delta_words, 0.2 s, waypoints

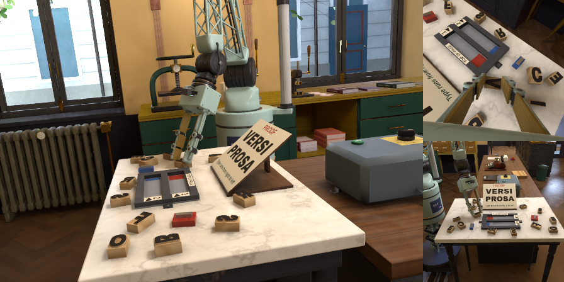R -125 307 1147, -36 86 -35, -69 0 72, 50. Base. Camera 356, -2 23 97, 100 8 0

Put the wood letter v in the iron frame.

R right 1 up 22 near 9 cw 3 close 5
